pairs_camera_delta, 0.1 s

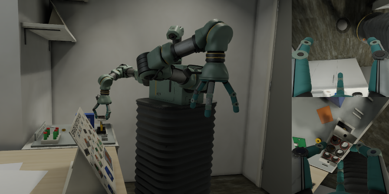R -279 133 1615, -6 99 12, 97 3 22, 60, tips 0 -47 145, 29 17 144, -29 17 145. L 215 38 792, -3 99 13, -60 -12 79, 142, tips 0 82 147, 71 -41 147, -71 -41 147. Base. Camera 470, 3 -99 -13

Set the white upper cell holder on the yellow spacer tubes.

R: position x=+0 y=+6 z=+1 grip=-15 thumb thumb_x=+0 thumb_y=+23 thumb_z=-5 index index_x=-4 index_y=-15 index_z=-4 middle middle_x=+4 middle_y=-15 middle_z=-3 | L: rotation rx=-0.1 ry=+0.0 rz=+0.1 | base forward=+0 left=+0 turn_left=+0.0
